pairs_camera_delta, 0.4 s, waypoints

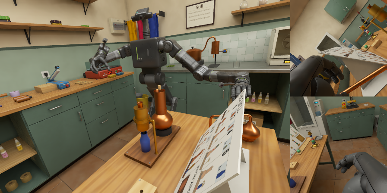R -268 -168 880, 55 78 -30, -75 29 -60, 66, tips 15 6 125, 23 87 126, 6 87 125, -10 40 66, -21 39 60. L 433 42 647, -17 91 -37, 62 39 68, 26, tips 15 -26 124, 24 -67 125, 6 -67 125, -10 -40 66, -21 -39 59. Base. Camera 446, -11 -94 -33

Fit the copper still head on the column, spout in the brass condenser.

R: position x=+0 y=+0 z=+0 rotation rx=+0.0 ry=+0.5 rz=+0.1 grip=+1 thumb thumb_x=+0 thumb_y=+0 thumb_z=+0 index index_x=+0 index_y=+0 index_z=+0 middle middle_x=+0 middle_y=+0 middle_z=+0 ring ring_x=+0 ring_y=+1 ring_z=-1 little little_x=+0 little_y=+0 little_z=+0 | L: position x=-3 y=+20 z=-9 rotation rx=+0.1 ry=-0.7 rz=-0.5 grip=-6 thumb thumb_x=+1 thumb_y=-5 thumb_z=-1 index index_x=+0 index_y=+2 index_z=-1 middle middle_x=+0 middle_y=+1 middle_z=-1 ring ring_x=+0 ring_y=+0 ring_z=-1 little little_x=+1 little_y=+0 little_z=-1 | base forward=+0 left=+0 turn_left=+0.0
